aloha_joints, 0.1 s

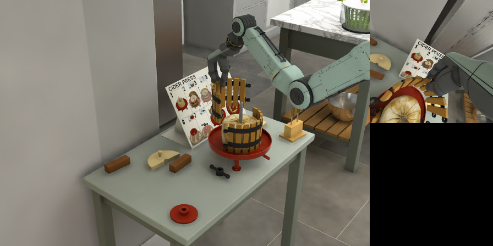R joints 16 41 80 2 -92 -2, 758 -162 280, -13 4 -99, 97 -21 -14, 2, tips 20 45 148, 30 67 150, 8 66 149, -13 51 68. Torso joints 670. Base. Camera -206 1254 1072, 55 -68 -49, -78 -62 -2
[0.274, 0.713, 1.395, 0.039, -1.602, -0.044, 0.02, 0.020, 0.045, 0.148, 0.030, 0.067, 0.150, 0.008, 0.066, 0.149, -0.013, 0.051, 0.068, 0.670, 0.000, 0.000, 0.000]

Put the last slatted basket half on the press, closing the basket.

[0.281, 0.690, 1.374, 0.058, -1.565, -0.044, 0.00, 0.022, 0.070, 0.138, 0.028, 0.056, 0.145, 0.007, 0.054, 0.143, -0.013, 0.051, 0.067, 0.670, 0.000, 0.000, 0.000]
